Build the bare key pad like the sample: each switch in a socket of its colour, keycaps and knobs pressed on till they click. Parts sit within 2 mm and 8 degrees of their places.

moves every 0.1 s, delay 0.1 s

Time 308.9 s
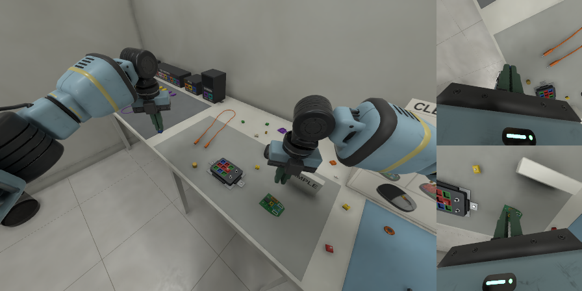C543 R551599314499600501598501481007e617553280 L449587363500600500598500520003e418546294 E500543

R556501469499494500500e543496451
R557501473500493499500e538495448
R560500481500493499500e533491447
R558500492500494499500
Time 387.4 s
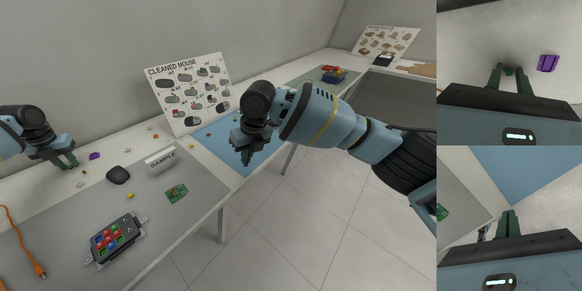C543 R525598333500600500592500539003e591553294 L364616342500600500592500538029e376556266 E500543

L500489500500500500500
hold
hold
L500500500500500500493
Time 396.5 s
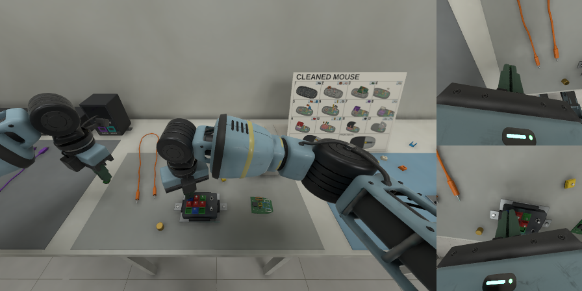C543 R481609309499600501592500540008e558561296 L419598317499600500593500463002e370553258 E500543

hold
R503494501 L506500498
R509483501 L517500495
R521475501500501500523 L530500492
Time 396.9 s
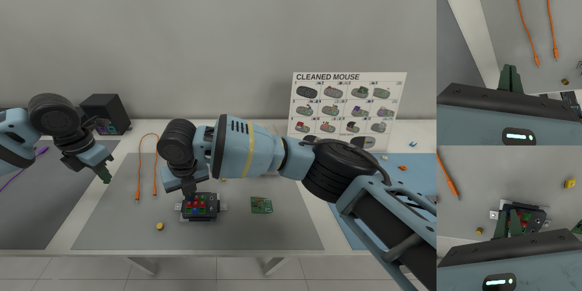C543 R481609309499600501592500540007e558560296 L419598317499600500593500463002e370553259 E500543

R535475501500502500500e533486503 L539500490
R548481502500503500500 L546500488
R556491502500504500500 L550500487
R560498502500504500500 L552500487e524502526
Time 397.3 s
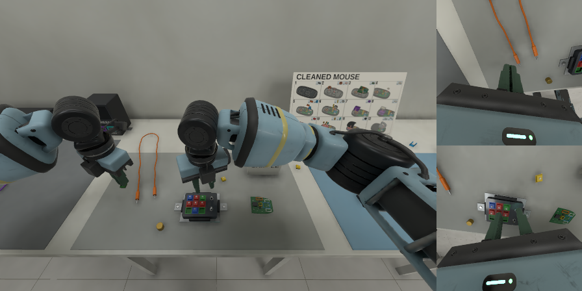C543 R496598310499600501593500537030e572555297 L436598312499600500593501463002e376554266 E500543

R561501502499504500500 L552500486
R562500502499504499500 L552500486
R561500502500504499500 L552501486
R561500503500504500500e552496474 L549500487
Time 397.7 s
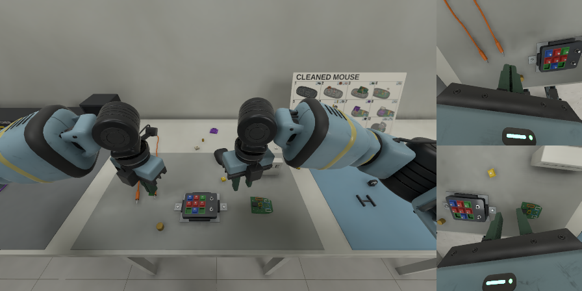C543 R523598311499600501595500531030e597557291 L459598306499600500593501463002e389556278 E500543

R561501502500503500500 L543500489
R561500502500503499500 L534500491500500499500e528498515
R561499502500504499500 L526500493e521498510
R560500503500504500500 L516500495
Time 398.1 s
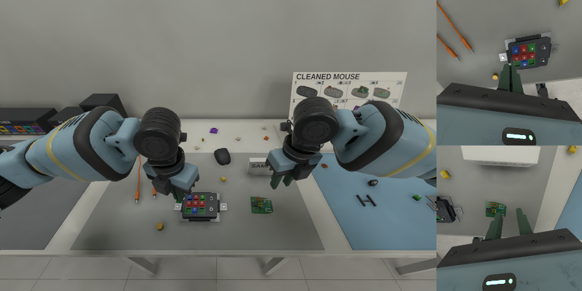C543 R550598312499600501596500526030e619555278 L478598301499600500593501463002e403557287 E500543

R561500503500504500500 L507500498
R561500502500504499500
R560500502500504499500
R560500503500504499500
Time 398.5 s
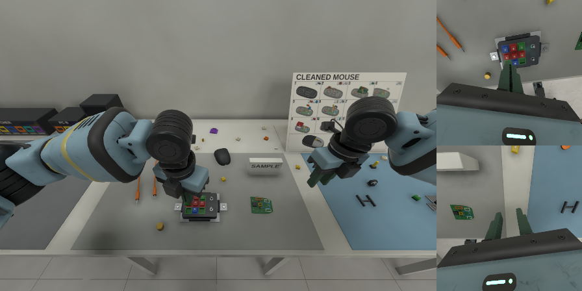C543 R573598313499600501598501521030e634554261 L482598300500600500593500463002e407557289 E500543

R561499503500504499500
R562500503500504500500e515492470
R561500503500504500500e512490474
R561499503500504499500
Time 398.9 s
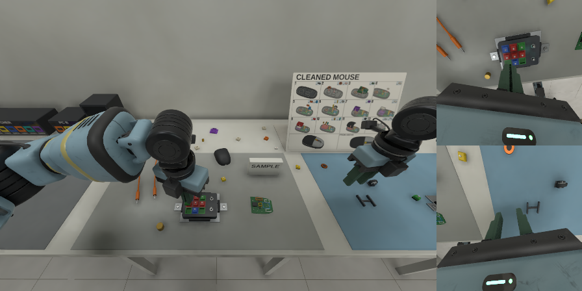C543 R604598314499600500599501514030e642551247 L482598300500600500593500463002e407557289 E500543

R560499502500503499500
R561500502500503499500
R562501503500504499500
R557500503500504500500
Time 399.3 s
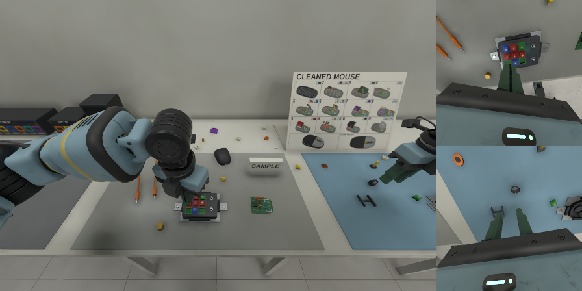C543 R627597315500600500600500510030e646549239 L482598300500600500593500463002e407557289 E500543

R551500502500504500500
R541500502501504499500
R530500501
R518500501500502499500
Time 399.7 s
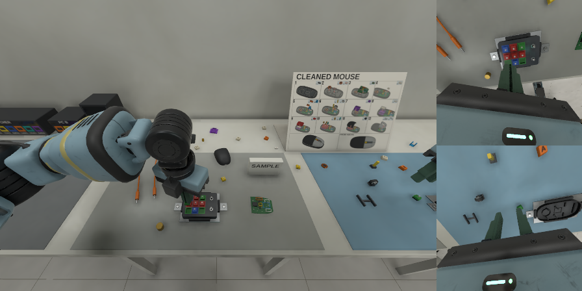C543 R653598316499600500600501503030e645549239 L482598300500600500593500463002e407557289 E500543

R507500501
R501500501
hold
hold
hold
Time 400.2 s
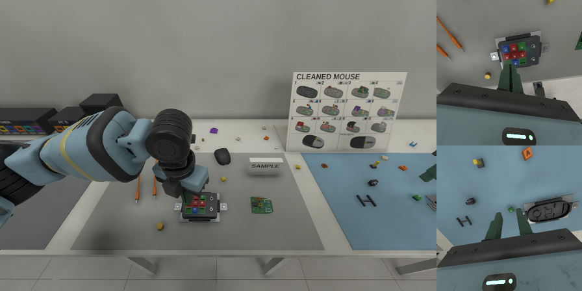C543 R658598316500600500600500501030e645549240 L482598300500600500593500463002e407557289 E500543

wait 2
R500514495500499500500 L499512498
R500529490 L498522496
R501535490500499500500 L498521497
R501532492500499500500 L499512499
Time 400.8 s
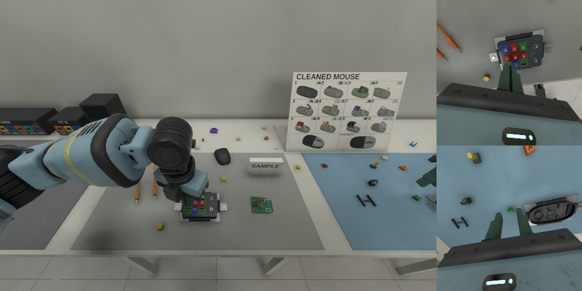C543 R658604314500600500600500502030e646550238 L482603299500600500593500463002e407560288 E500543

R500528496 L500506500
R500520499
R500511500
hold
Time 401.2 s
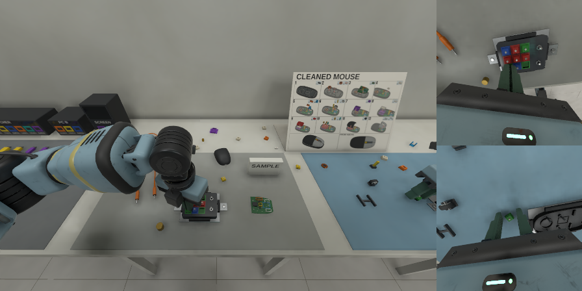C543 R658616312500600500600500503030e646552236 L482606299500600500593500463002e406562288 E500543

hold
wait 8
L501501501500500501500
L501503500
L501504500
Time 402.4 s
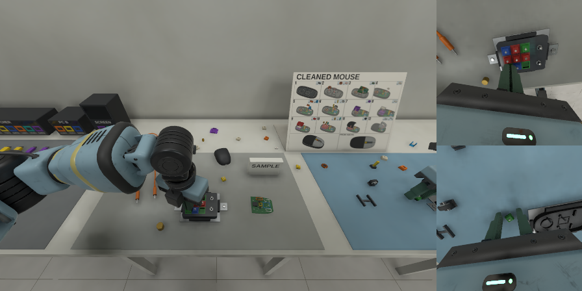C543 R658616312501600500600499503030e646552236 L482606299499600500593501463002e407562288 E500543

hold
hold
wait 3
R500496500500499501495 L500502501
R499489500 L500504501
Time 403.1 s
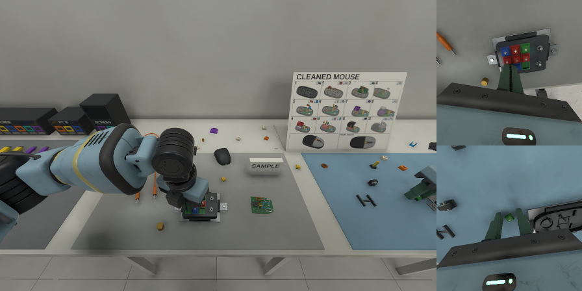C543 R658616312501600500600499503030e646552236 L482607299499600500593501463002e407562288 E500543

R499489500500500500500 L500503500
hold
hold
R501500500500500500493
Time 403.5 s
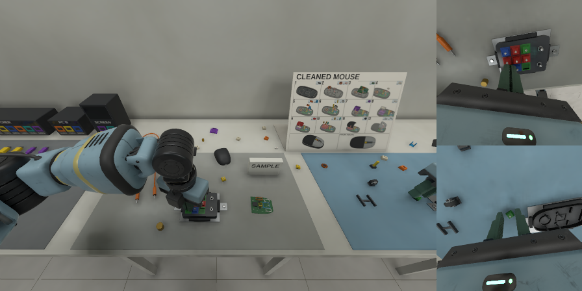C543 R658613312500600500600500504025e646551236 L482608300499600500593501463002e407563288 E500543

hold
R500500500500500500493
hold
R500500500500500500496
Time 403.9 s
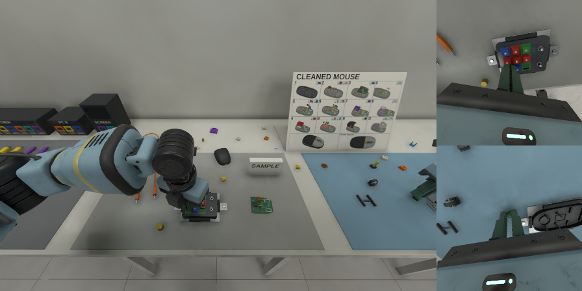C543 R658612312500600500600500504011e646551236 L482608299499600500593501463002e407563288 E500543

hold
R500500500500500500497
hold
hold
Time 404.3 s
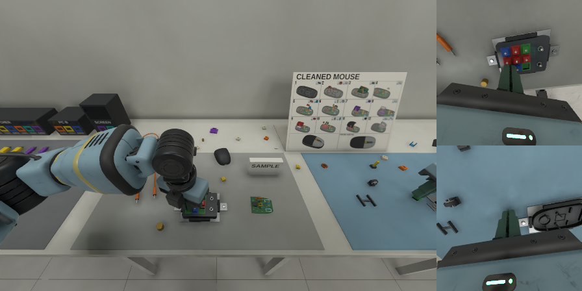C543 R658612312500600500600500504003e646551236 L482608299499600500593501463002e407563288 E500543

hold
R496487500 L500502500500500500510
R490473500e502489497 L500502500500500500506
R478466498500502500500e501490496
R464468497500504500500e502493496
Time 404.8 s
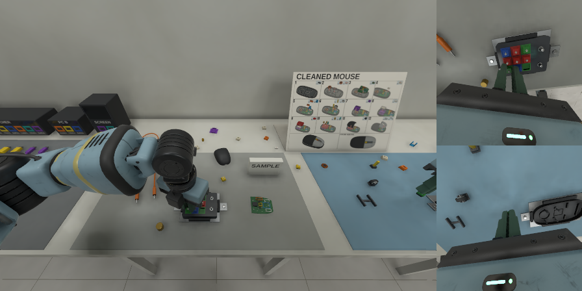C543 R655605312501600500600499503003e647549235 L482608299499600500593501463007e406563288 E500543

R450481496499504500500
R441493496499504501500 L499498500
R436499495499504501500 L496488505
R435501495500504501500 L492478513500500500523
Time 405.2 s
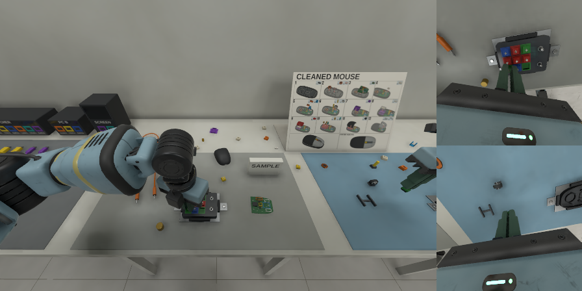C543 R632597310501600500600499497003e647547234 L481607300499600500593501463007e406563288 E500543

R435501496500505501500 L484476526500496500500
R436501496499505501500 L476481538500491500500e486484496
R435501496499504501500 L469489547500489500500
R436501495499504501500 L466496551501489500500
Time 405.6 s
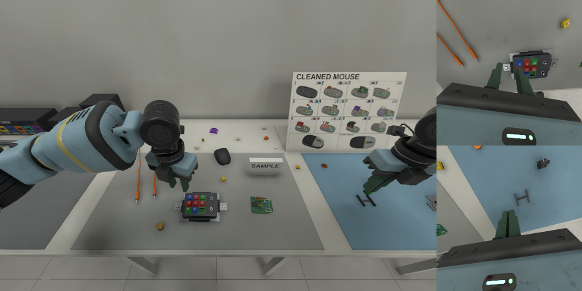C543 R604598308501600500599499490003e645549241 L473598313499600500596501471030e403557287 E500543

R436501495500504501500e483506536 L465500553501488500500
R437500496500504501500e480505538 L466500552501488500500
R437500496499505501500e475506541 L469500547501489500500
R437500495499505501500 L474500540501490500500
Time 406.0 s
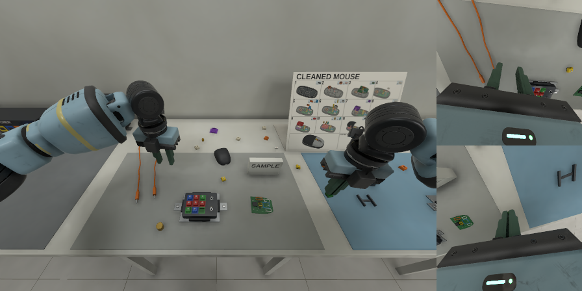C543 R576598306500600500599500484003e638552256 L458598335500600500599500488030e400555286 E500543

R436500495500504500500 L480500531501491500500
R437500496500504500500 L486500523501493500500
R437500496500505501500 L493500512501496500500
R437501496500505501500e451502537 L498500504
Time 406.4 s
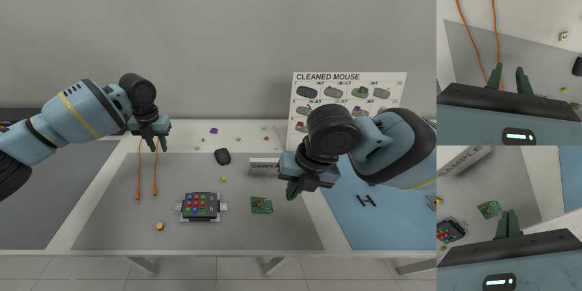C543 R552598304501600500598499478003e622556275 L450598347500600500600500500030e402553287 E500543

R437500495500504500500
R437500495500504500500
R437500496500504501500
R438500496500504501500
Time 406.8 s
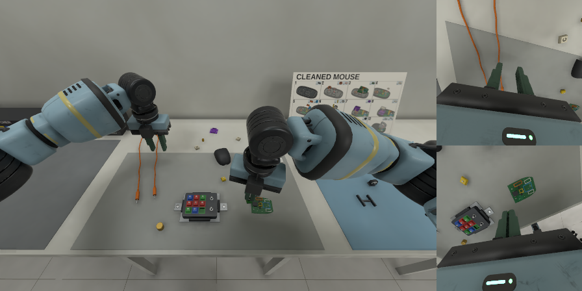C543 R520598302501600500596499471003e599557290 L450598348500600501600500501030e402553287 E500543

R444500496500505500500
R452500496500505500500e455495509
R463500497500503501500e466495505
R474500498500502501500
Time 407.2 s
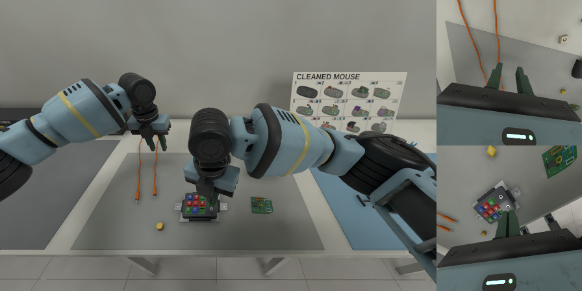C543 R497598300501600500593499464003e575556296 L450598347500600501600500501030e402553287 E500543

R487500500
R496500500
hold
hold
hold
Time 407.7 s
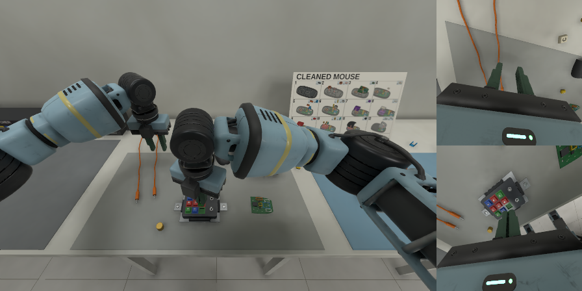C543 R492598300500600500593500463003e568556297 L450598348500600501600500501030e402553287 E500543

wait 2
R500513501
R500525501500501500500
R500523501
R500513500
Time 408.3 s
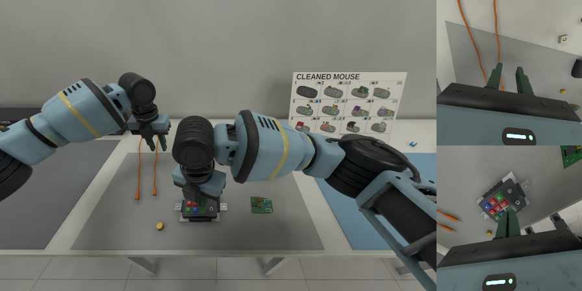C543 R492603300500600500593500462003e568559296 L450598347500600501600500501030e402553287 E500543

R500506499
hold
hold
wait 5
R499500501501500500500
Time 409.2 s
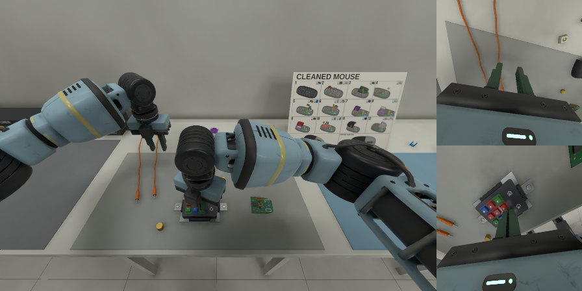C543 R492607300500600500593500462003e569561296 L450598347500600501600500501030e402553287 E500543

R499502501
R499504500
hold
hold
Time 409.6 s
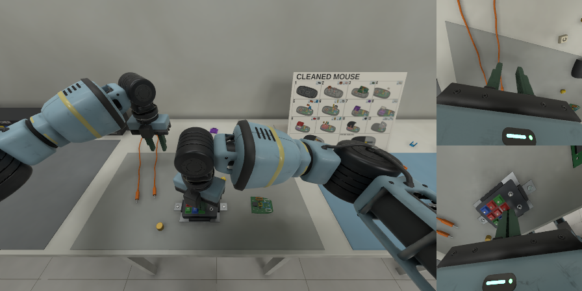C543 R492608300500600501593500462003e568561296 L450598347500600501600500501030e402553287 E500543

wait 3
R500502500
R500503500
R500503500
hold
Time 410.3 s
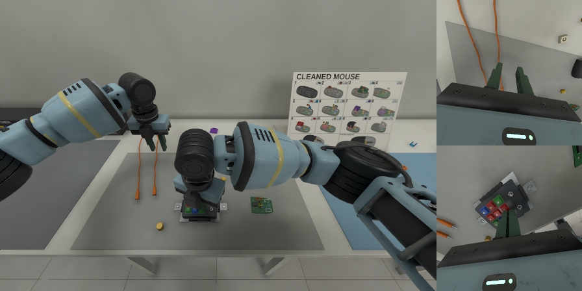C543 R491608300500600501593500462003e568562296 L450598347500600501600500501030e402553287 E500543

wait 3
R501501500500500500510
R501501500500500500506
R500501500
hold
